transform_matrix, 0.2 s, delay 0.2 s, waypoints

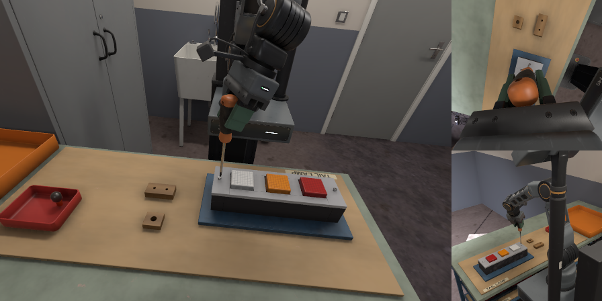R 469 -26 247, 16 -36 -92, -90 -43 1, 33. Base. Camera 880 -28 461, -81 0 -58, -7 99 8
matrix: 0.402 -0.902 0.157 0.469 -0.828 -0.432 -0.357 -0.026 0.390 0.013 -0.921 0.247; gripper: 0.033
base: 0.000 0.000 0.000

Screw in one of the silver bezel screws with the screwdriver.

matrix: 0.869 -0.344 0.355 0.463 -0.312 -0.939 -0.146 -0.032 0.384 0.016 -0.923 0.248; gripper: 0.000
base: 0.001 0.000 0.000
